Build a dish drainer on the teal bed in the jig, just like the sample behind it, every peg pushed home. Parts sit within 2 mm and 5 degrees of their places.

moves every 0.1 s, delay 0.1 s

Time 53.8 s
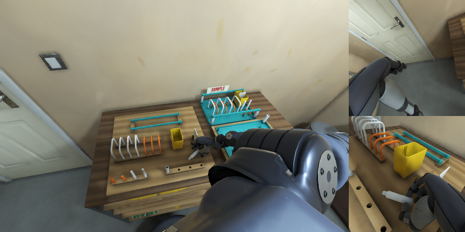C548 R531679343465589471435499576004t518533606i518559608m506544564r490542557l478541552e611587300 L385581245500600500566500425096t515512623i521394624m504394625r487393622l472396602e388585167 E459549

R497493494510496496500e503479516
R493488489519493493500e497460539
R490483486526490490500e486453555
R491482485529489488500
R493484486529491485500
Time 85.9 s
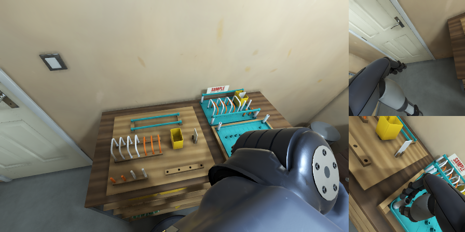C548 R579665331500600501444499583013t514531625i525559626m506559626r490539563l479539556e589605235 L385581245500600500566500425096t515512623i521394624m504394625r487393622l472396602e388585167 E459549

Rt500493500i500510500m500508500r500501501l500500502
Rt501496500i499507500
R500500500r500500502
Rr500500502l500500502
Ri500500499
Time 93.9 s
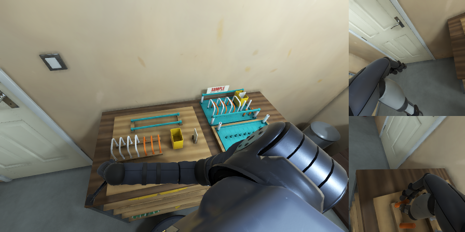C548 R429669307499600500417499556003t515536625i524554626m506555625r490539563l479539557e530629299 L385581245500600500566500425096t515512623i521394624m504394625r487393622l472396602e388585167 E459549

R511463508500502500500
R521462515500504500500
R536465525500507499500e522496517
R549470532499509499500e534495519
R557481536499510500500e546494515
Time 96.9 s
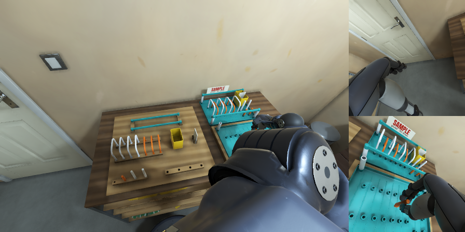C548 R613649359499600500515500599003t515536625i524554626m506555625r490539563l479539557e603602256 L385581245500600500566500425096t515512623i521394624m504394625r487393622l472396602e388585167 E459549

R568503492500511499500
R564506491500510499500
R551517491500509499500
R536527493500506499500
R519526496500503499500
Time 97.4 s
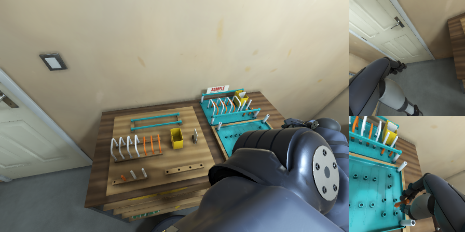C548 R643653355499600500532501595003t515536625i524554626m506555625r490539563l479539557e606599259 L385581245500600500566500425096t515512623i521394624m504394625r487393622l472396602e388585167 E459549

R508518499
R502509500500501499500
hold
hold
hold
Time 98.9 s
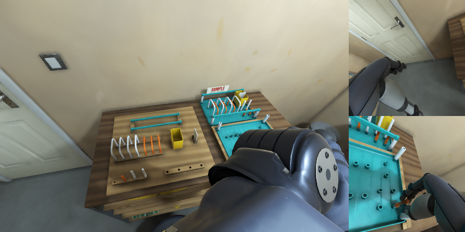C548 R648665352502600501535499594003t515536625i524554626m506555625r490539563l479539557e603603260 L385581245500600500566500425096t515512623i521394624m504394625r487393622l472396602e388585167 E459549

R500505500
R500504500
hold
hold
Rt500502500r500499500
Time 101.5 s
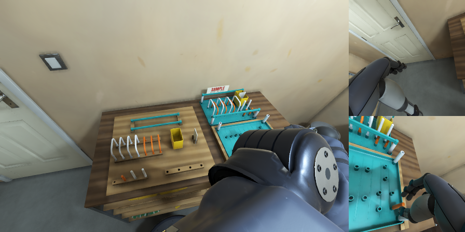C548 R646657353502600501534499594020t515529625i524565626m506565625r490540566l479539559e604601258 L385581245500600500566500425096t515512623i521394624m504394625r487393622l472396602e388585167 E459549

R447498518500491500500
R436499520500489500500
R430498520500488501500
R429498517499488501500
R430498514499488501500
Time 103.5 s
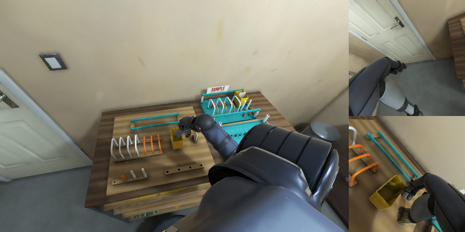C548 R512653357501600501453500588020t515529625i524565626m506565625r490540566l479539559e578625280 L385581245500600500566500425096t515512623i521394624m504394625r487393622l472396602e388585167 E459549

R439498469500488501500
R440498467500488501500
R441498464499488501500
R441498461499488501500e467507505
R442498458500488501500e470505509
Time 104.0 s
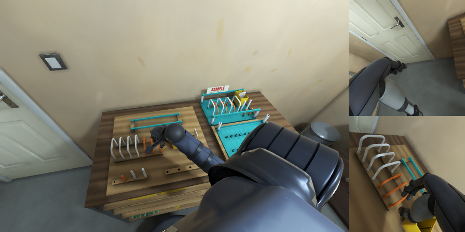C548 R480652340500600501435500576020t515529625i524565626m506565625r490540566l479539559e560631283 L385581245500600500566500425096t515512623i521394624m504394625r487393622l472396602e388585167 E459549

R444498456500488501500e472502516
R445499454499488501500e472500522
R449503455499489500500e471497524
R459515462499491500500e478497519
R471525472500494501500e488496516
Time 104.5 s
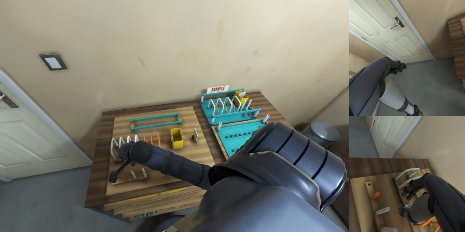C548 R447652314500600501419500559020t515529625i524565626m506565625r490540566l479539559e542632293 L385581245500600500566500425096t515512623i521394624m504394625r487393622l472396602e388585167 E459549

R484525484499497501500e497498510
R494519494499498501500
R499510499
R501504500
hold
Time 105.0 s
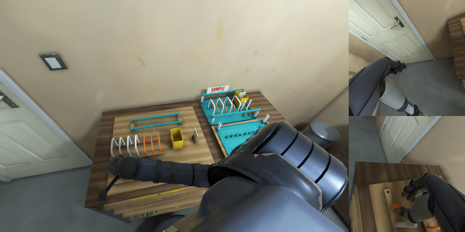C548 R441661308500600500416500555020t515529625i524565626m506565625r490540566l479539559e541631296 L385581245500600500566500425096t515512623i521394624m504394625r487393622l472396602e388585167 E459549

hold
R500501501
R500502502500501500500
R500504503
R500506502
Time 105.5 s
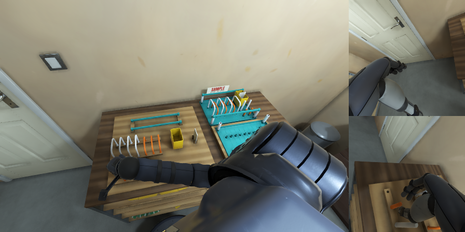C548 R441662309499600500417499555020t515529625i524565626m506565625r490540566l479539559e541631296 L385581245500600500566500425096t515512623i521394624m504394625r487393622l472396602e388585167 E459549

R500512501
R500517501
R501517500
R501514500
R500508500
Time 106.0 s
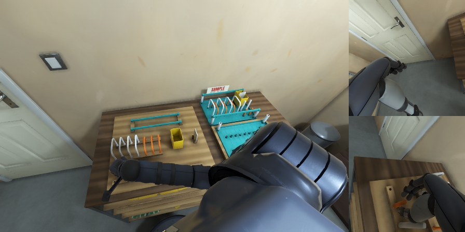C548 R441670309500600500417499555020t515529625i524565626m506565625r490540566l479539559e542631294 L385581245500600500566500425096t515512623i521394624m504394625r487393622l472396602e388585167 E459549

hold
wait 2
Rt500507500i500494500m500495500
hold
Rt500507500i500494500m500494500
Rt500507500i500493500m500494500
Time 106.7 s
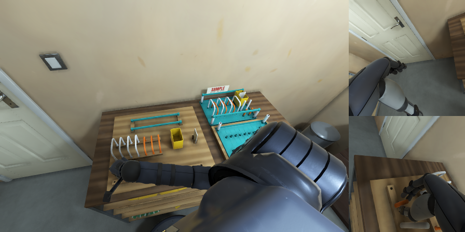C548 R441671309499600500417499555010t515535625i524560626m506560626r490540566l479539559e542631294 L385581245500600500566500425096t515512623i521394624m504394625r487393622l472396602e388585167 E459549

Rt500506500i500494500m500494500
Rt500507499i500493499m500494499
Rt501505498i499497499m500498499
Rt501507498i499497499r500501499l500500499
Rr500501498l500500498
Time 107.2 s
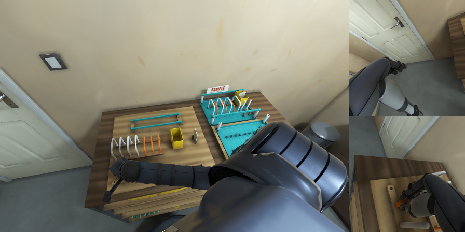C548 R441671309499600500417499555002t515538625i525555626m507556626r490540566l479539559e542631294 L385581245500600500566500425096t515512623i521394624m504394625r487393622l472396602e388585167 E459549

Rt501506498r500500497
Rr500500498l501500498
hold
hold
Rt501503499i499498499r500499500
hold
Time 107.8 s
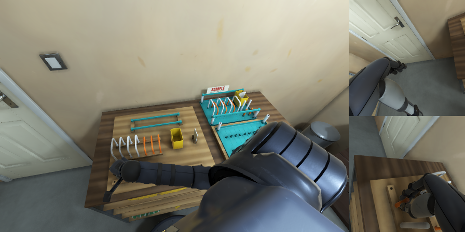C548 R441671309499600500417499555002t515538625i525555626m507556626r490540563l479539557e542631294 L385581245500600500566500425096t515512623i521394624m504394625r487393622l472396602e388585167 E459549

hold
Rr500499500
Rt500504499
hold
hold
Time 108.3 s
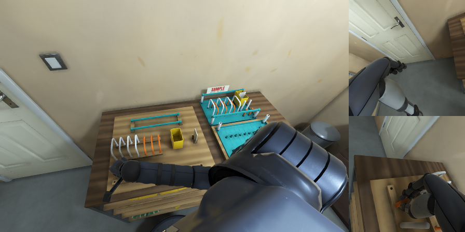C548 R441671309499600500417499555003t515538625i524556626m507556626r491539563l479539557e542631294 L385581245500600500566500425096t515512623i521394624m504394625r487393622l472396602e388585167 E459549

hold
hold
R500496500
R500489500
R500477500
R500468500
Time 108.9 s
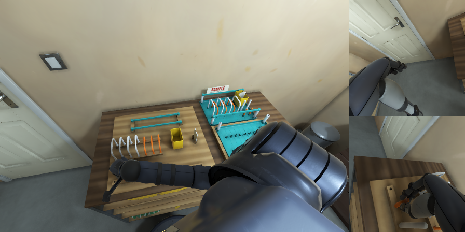C548 R441669309499600500417499555003t514538625i524556626m507556626r491539563l479539557e542631294 L385581245500600500566500425096t515512623i521394624m504394625r487393622l472396602e388585167 E459549

R500462500
R501461501
R505461503500501499500e491497510
R512463507500502499500e496496512
R527470514499504500500
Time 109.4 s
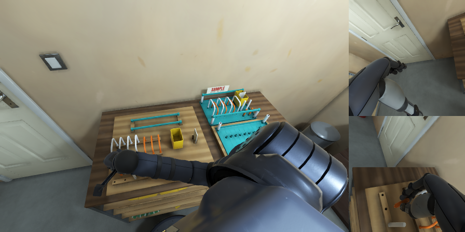C548 R442649310499600500417499556003t514538625i524556626m507556626r491539563l479539557e538630298 L385581245500600500566500425096t515512623i521394624m504394625r487393622l472396602e388585167 E459549

R541480521499507500500
R554492526500509499500
R561502528500510499500
R564507528500510500500
R565508528500510500500
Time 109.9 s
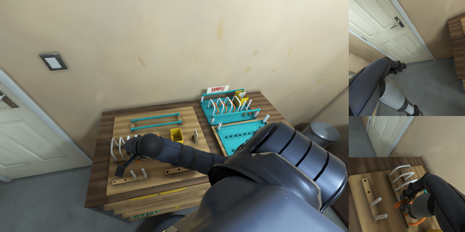C548 R465641321500600500425500566003t514538625i524556626m507556626r491539563l479539557e556628301 L385581245500600500566500425096t515512623i521394624m504394625r487393622l472396602e388585167 E459549

R565508526500510499500
R565508525500510499500
R565507523501510500500
R566507521501511500500
R566508519500511499500
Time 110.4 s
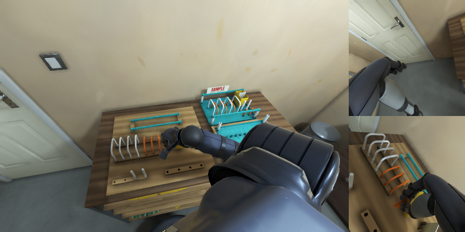C548 R503645336499600500440499580003t514538625i524556626m507556626r491539563l479539557e598607292 L385581245500600500566500425096t515512623i521394624m504394625r487393622l472396602e388585167 E459549

R567508519500510499500
R567508518500510499500
R568508516500511499500
R568508514501511499500e512482451
R568508513501510499500e498500444
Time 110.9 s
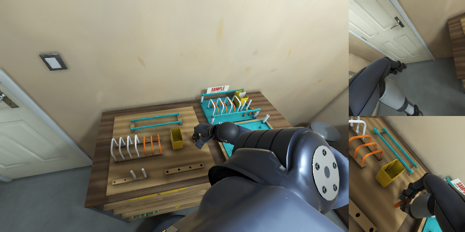C548 R539649345499600499457500590003t514538625i524556626m507556626r491539563l479539557e614589272 L385581245500600500566500425096t515512623i521394624m504394625r487393622l472396602e388585167 E459549

R569508511500510499500e489510447
R569507509500511500500e484514455
R569508508500511500500e480519464
R569508507500510499500e477524474
R569508505500510499500e475527483
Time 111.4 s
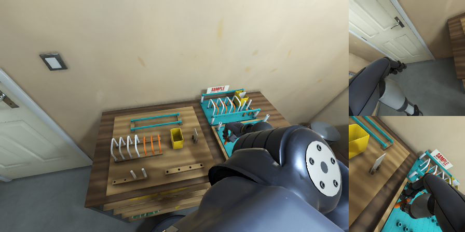C548 R576653351499600500475500597003t514538625i524556626m507556626r491539563l479539557e606597251 L385581245500600500566500425096t515512623i521394624m504394625r487393622l472396602e388585167 E459549

R569508504500510499500e476527492
R569508502500510499500e488514500
R569508501500510499500e502500505
R570507500500510499500
R569507499500510499500
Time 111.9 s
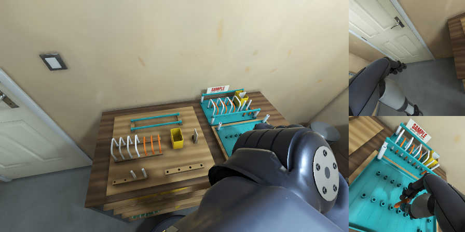C548 R609657352499600500491500600003t514538625i524556626m507556626r491539563l479539557e601603250 L385581245500600500566500425096t515512623i521394624m504394625r487393622l472396602e388585167 E459549

R560506498500509499500
R548505497500507499500
R530503498500505499500
R515501499
R506500500
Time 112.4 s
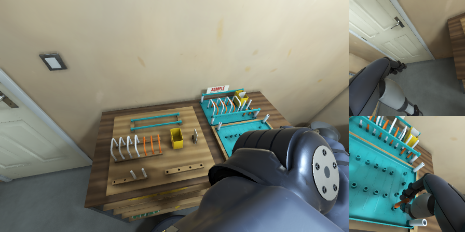C548 R637660350499600500506501600003t514538625i524556626m507556626r491539563l479539557e605600256 L385581245500600500566500425096t515512623i521394624m504394625r487393622l472396602e388585167 E459549

hold
hold
hold
R499501499503501500500
R499502497505501500500
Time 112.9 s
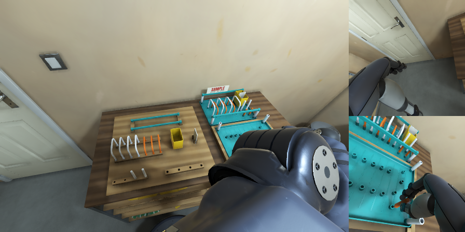C548 R639660351500600501507499600003t514538625i524556626m507556626r491539563l479539557e605600256 L385581245500600500566500425096t515512623i521394624m504394625r487393622l472396602e388585167 E459549

R499503497505500500500
R499502498504500500500
R499502499503500500500
R499502500
R500504500
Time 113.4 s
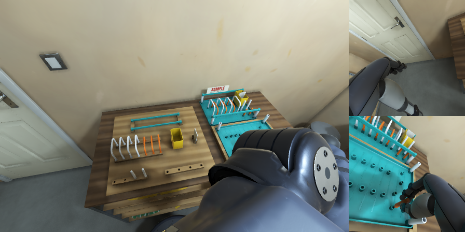C548 R638661350500600508507492599003t514538625i524556626m507556626r491539563l479539557e602602254 L385581245500600500566500425096t515512623i521394624m504394625r487393622l472396602e388585167 E459549

R500506499
R500507500
R500507500
R500506500
R500506500
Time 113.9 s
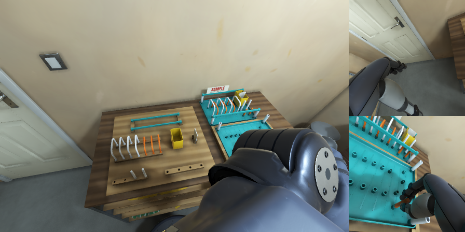C548 R638665350500600507507493599003t514538625i524556626m507556626r491539563l479539557e601603254 L385581245500600500566500425096t515512623i521394624m504394625r487393622l472396602e388585167 E459549

R500505500
R500504500501500500500
hold
hold
R500501500t500503499r500499500
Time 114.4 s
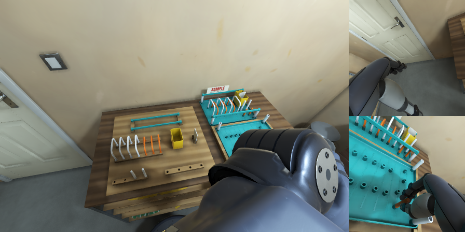C548 R638666350500600509507492599003t514538625i524555626m507556626r491539563l479539557e601605255 L385581245500600500566500425096t515512623i521394624m504394625r487393622l472396602e388585167 E459549

Rt500501500i500499500m500499500r500499500
Rt500499500i500501500m500501500r500501500
Rt500498500i500502500m500503500r500501500
Rt500497500i500504500m500504500
Rt500495500i500505500m500505500
Rt501492500i500508500m500507500r500500501l500500501
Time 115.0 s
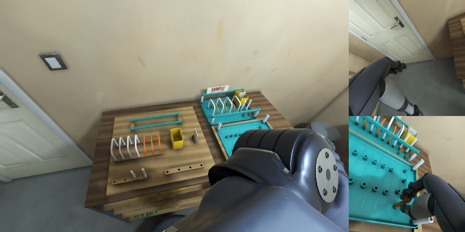C548 R638667350500600508507492599008t514535625i524558626m507559626r491539563l479539557e600605255 L385581245500600500566500425096t515512623i521394624m504394625r487393622l472396602e388585167 E459549

Rt501494500m500505500l500500502
Ri500504500r499501501
Rr499501501l500500502
hold
Rt500500499i499499500r500501501
hold
Rr500500501
Ri500500499
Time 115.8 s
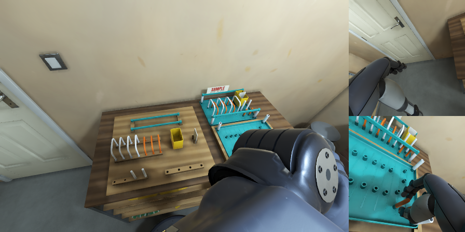C548 R638667350500600508507492599020t515529624i523564626m507565626r490540566l479539559e600605255 L385581245500600500566500425096t515512623i521394624m504394625r487393622l472396602e388585167 E459549

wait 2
R500496500
R500490500
R499479500
R496470501500499500500
R485466506500496500500
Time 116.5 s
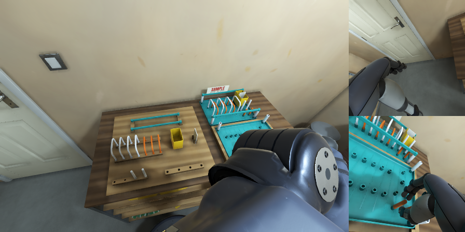C548 R638662350500600508507492599021t515529624i523564625m507565626r490540566l479539560e601603253 L385581245500600500566500425096t515512623i521394624m504394625r487393622l472396602e388585167 E459549

R472467512500494500500e499501501
R456477519499491500500e494510506
R443488523499488500500
R435496523499486500500
R433500521500485500500
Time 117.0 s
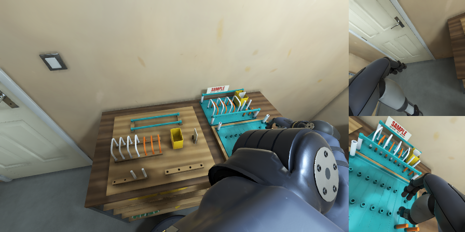C548 R620649357500600508493492599021t515529624i523564625m507565626r490540566l479539560e602603254 L385581245500600500566500425096t515512623i521394624m504394625r487393622l472396602e388585167 E459549

R433501518500485500500
R433501515499486500500
R434502512499487500500
R434502509500487500500
R435502505500488500500
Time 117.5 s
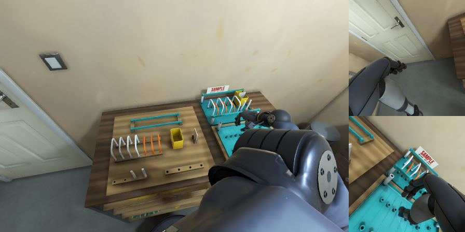C548 R584649366499600506468494594021t515529624i523564625m507565626r490540566l479539560e600607262 L385581245500600500566500425096t515512623i521394624m504394625r487393622l472396602e388585167 E459549

R436501502500488500500e496506519
R437501499499488500500
R438502496499489500500
R438502492499490500500
R438501489500490500500
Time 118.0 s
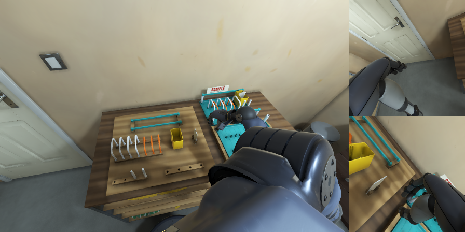C548 R550650367499600505448495585021t515529624i523564625m507565626r490540566l479539560e596612273 L385581245500600500566500425096t515512623i521394624m504394625r487393622l472396602e388585167 E459549

R439501486500490500500
R440502483499490500500
R441502480499491500500
R441501476499492501500e472517509
R442501473499492501500e469518505
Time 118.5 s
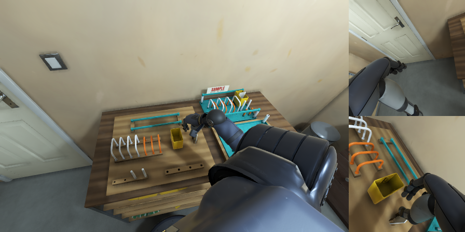C548 R515651357499600503432497574021t515529624i523564625m507565626r490540566l479539560e583621282 L385581245500600500566500425096t515512623i521394624m504394625r487393622l472396602e388585167 E459549

R442501470499492500500e467517503
R443502466499493500500e465516501
R444502463499493500500e464516497
R445501460499493500500e462515493
R445501458500494500500e462512492
